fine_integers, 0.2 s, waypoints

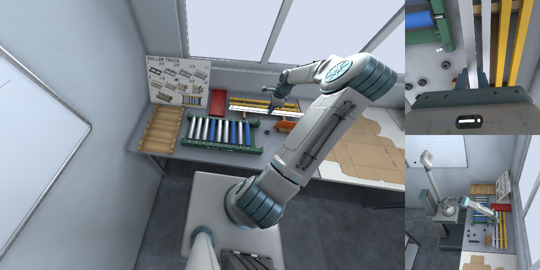R 608 -171 107, 1 0 -100, 100 -2 1, 21. Base. Camera -9 159 732, 52 7 -85, 14 -99 0
60769,-17078,10670,22339,21993,47,2132,0,0,0

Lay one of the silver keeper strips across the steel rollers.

60349,-14107,15670,22424,21951,-66,0,-1,0,2
